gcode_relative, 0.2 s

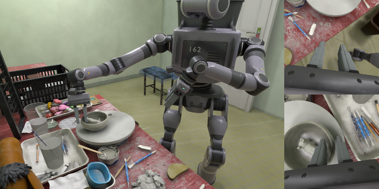R 556 -511 107, 36 25 -90, 53 -85 -2, 25. L 447 -132 201, 5 -52 -85, -100 -9 -1, 33. Camera 1235 -35 586, -88 -24 -41, -27 96 1

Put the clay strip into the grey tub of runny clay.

T1 G91 G1 X-0.9 Y1.6 Z25.2 A-0.1 B0.1 C0.1 S25.0
